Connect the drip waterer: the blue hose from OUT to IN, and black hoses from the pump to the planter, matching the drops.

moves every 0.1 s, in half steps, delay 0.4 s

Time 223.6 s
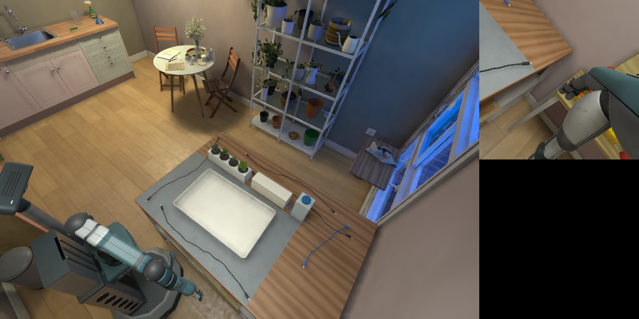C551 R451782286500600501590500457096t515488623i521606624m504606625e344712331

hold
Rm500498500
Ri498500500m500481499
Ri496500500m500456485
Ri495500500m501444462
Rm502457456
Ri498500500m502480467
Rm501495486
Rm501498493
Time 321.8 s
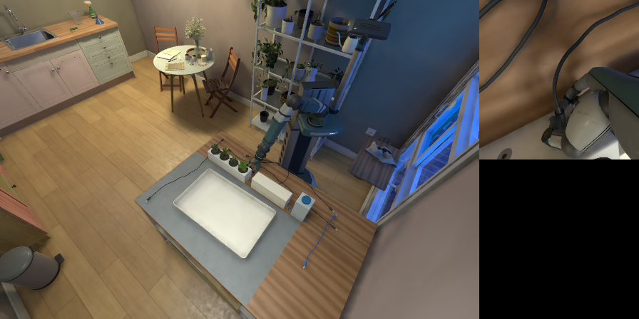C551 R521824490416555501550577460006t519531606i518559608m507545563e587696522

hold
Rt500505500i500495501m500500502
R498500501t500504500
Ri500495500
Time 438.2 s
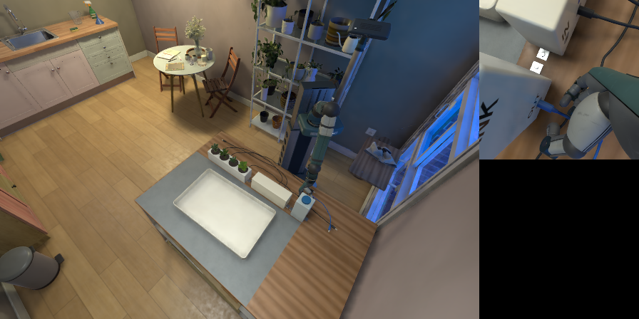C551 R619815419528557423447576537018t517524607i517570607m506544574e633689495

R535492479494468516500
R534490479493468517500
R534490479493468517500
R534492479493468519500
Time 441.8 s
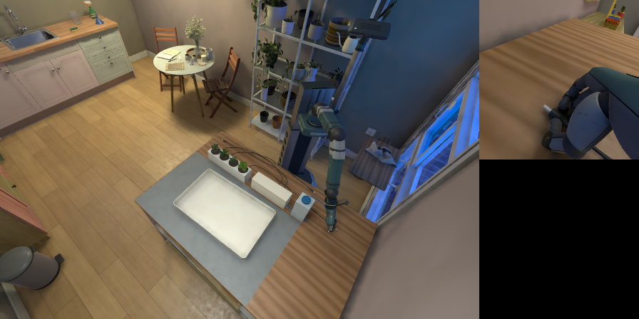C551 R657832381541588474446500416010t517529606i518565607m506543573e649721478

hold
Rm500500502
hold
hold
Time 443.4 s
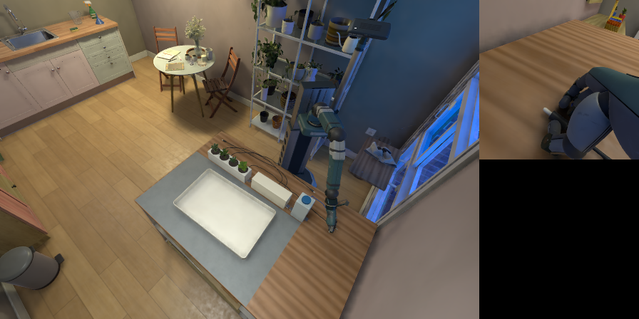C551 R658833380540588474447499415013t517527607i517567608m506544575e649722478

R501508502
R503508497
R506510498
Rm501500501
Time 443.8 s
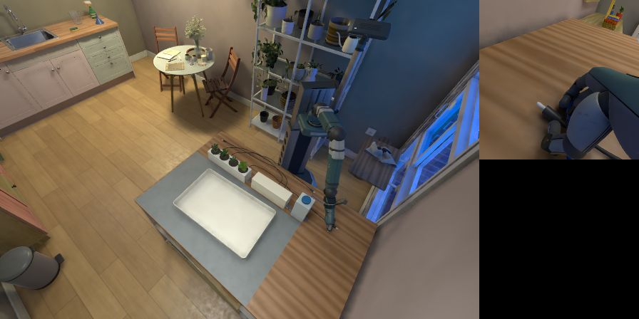C551 R656833382540588473446499416014t517527607i517568608m506544575e648720478

R504510501
hold
hold
hold
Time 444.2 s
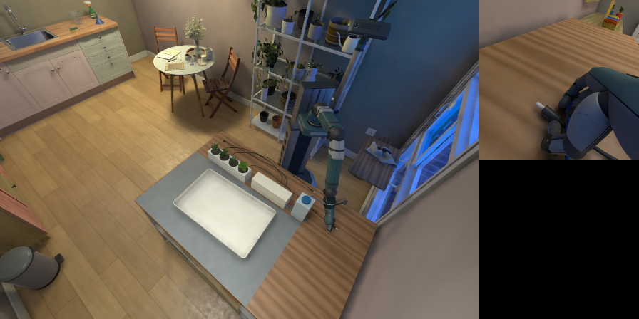C551 R656833382540588473446499416013t517527607i518567608m505543574e648721478

R506502500
R506494500
R513494496501500498500
R520498490499498498500
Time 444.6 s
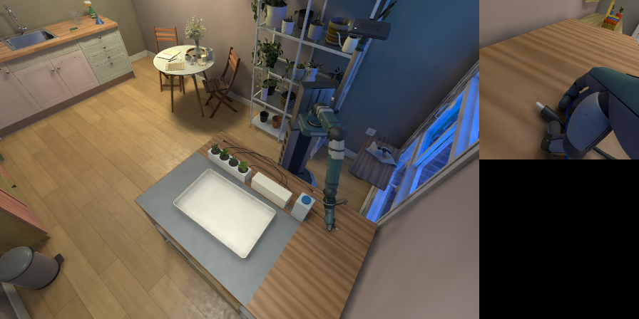C551 R656833382540588473446499416014t517526607i517567608m506543574e648721478

R517506488500498500500
R510510491
R502510499
R497510509
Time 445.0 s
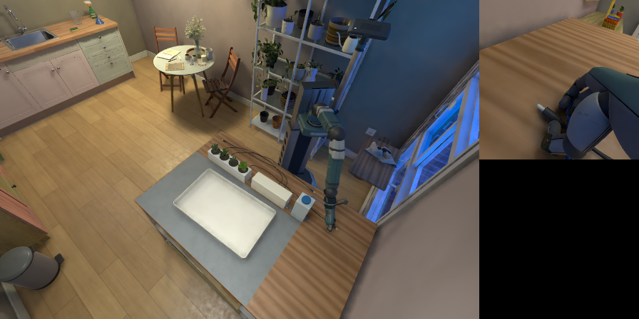C551 R657832382541588474446500416013t517527607i517567608m506543575e649720478

R492510515502502499500
R489510520501504498500
R488510522
R491510519
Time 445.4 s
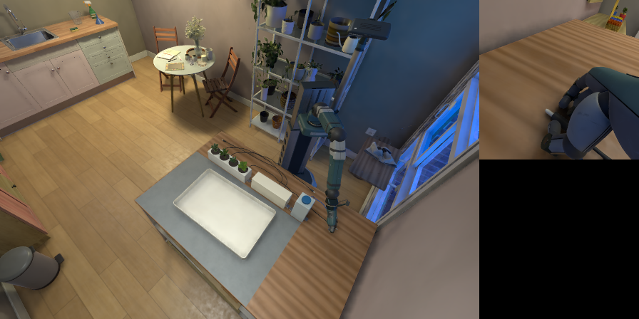C551 R659832380541587474447499415013t517527607i517567608m506543575e650722478

R498508509m499500500
R502508501
R509508495
R512510492
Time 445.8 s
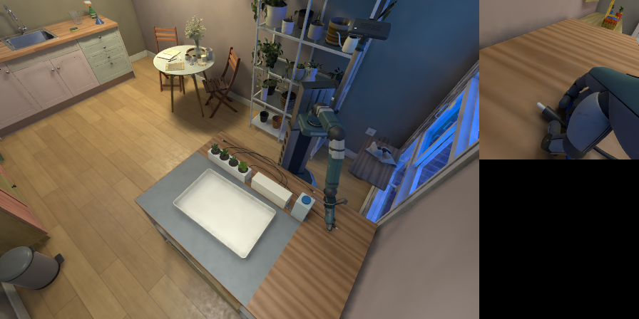C551 R656832383540587473446499416013t517527607i517567608m506544574e648720478

R513512494
R508512498502500499500
hold
hold
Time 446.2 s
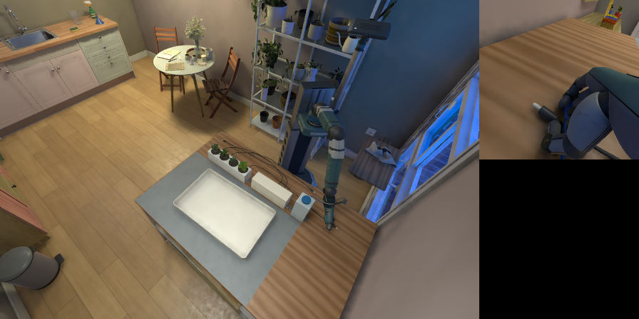C551 R656832383540587473445499416013t517527607i518567608m506543574e648720478

Rm501501502
hold
hold
Rm500501502
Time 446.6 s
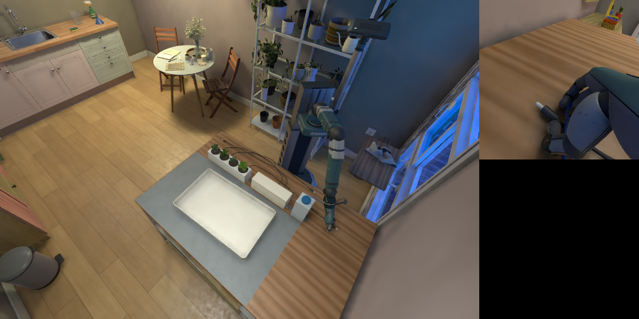C551 R656832383540587473446499416013t517527607i517567608m505543573e648721478

Rm500501502
hold
hold
R510504499
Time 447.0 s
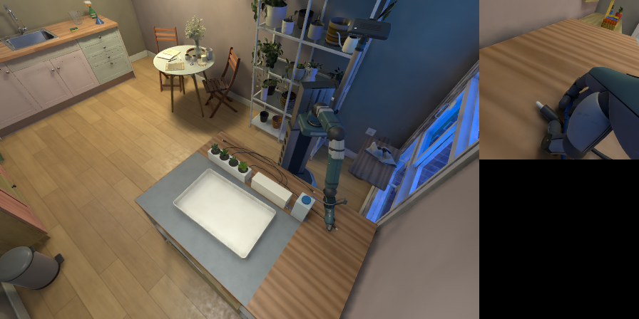C551 R656833382540587473446499416013t517527607i517567608m506543574e648721478

R510498499t501500499m500501503
R512500498
R512504498t501500500
R508508500t500500501m500500501
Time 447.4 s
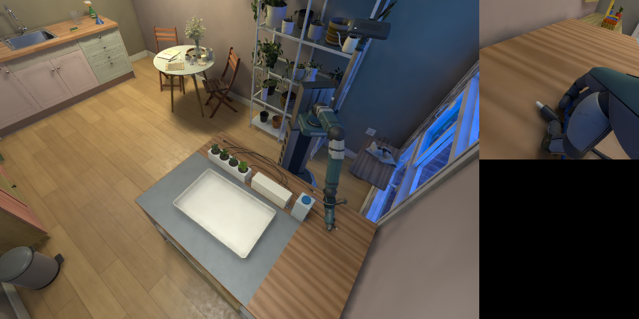C551 R656833382540587473446499416013t517527607i517567608m506543574e648721478

R502510501500500500500
R503512503t499500500
R503510503502500499500m499500500
hold
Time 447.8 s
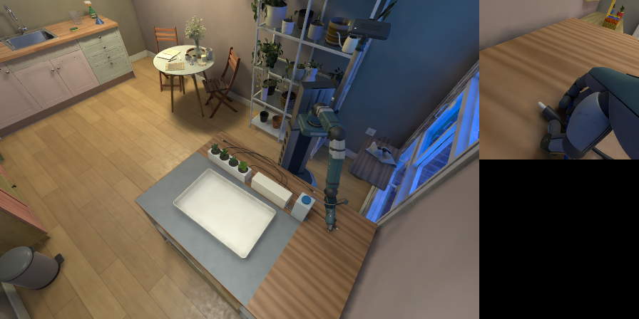C551 R658832382541587473446500416014t518527606i517567608m506544576e649720478

R504510501
hold
Rm501500500
Rt500505500i500495500
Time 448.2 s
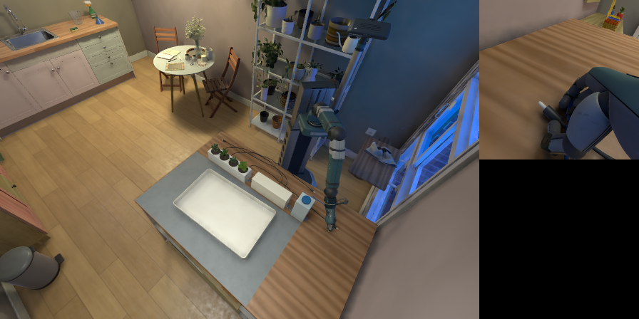C551 R657832382541587473446499416013t517527607i517567608m506544575e649720478

hold
Rt500501500
Rt500498500i501495500
Ri501495500
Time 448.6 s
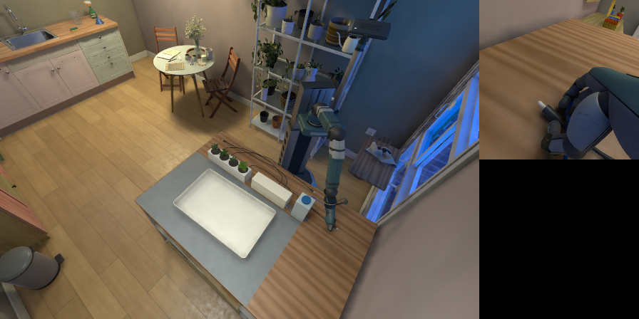C551 R657832382540587473446499416013t517527606i517567608m506544574e649721478

Ri500495500
Ri500495500
Ri500495500
Ri501495500
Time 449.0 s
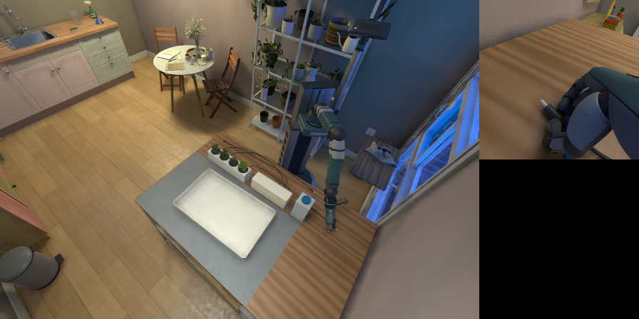C551 R657832382540587473446499416009t517529607i518562608m507544574e649721478

Ri501495500
Rt500503499i500498498m500500499
Rt500504499i500499498m500500497
Rt500505499i500498498
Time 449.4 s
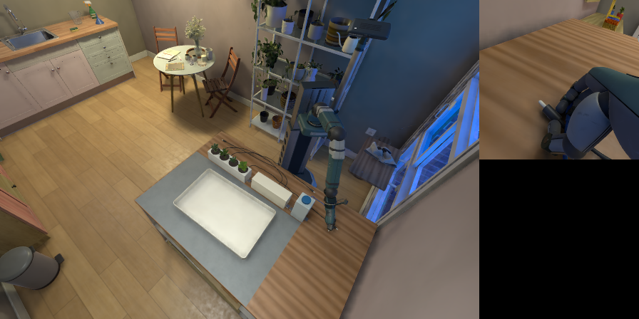C551 R657832382540587473446499416008t517527607i519556608m507544574e649721478

Rm500500497
Rm500500497
Rm500500497
hold
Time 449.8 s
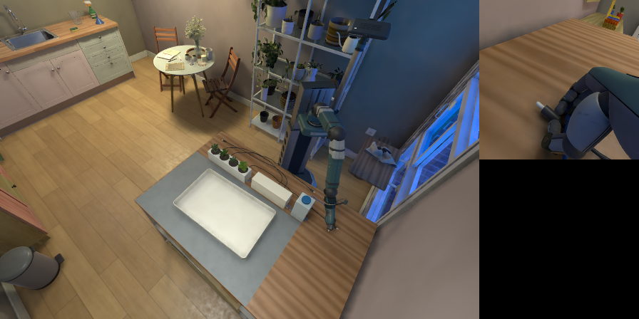C551 R657832382540587473446499416006t517528607i519554608m507544573e649721478

Rm500500497
hold
hold
hold
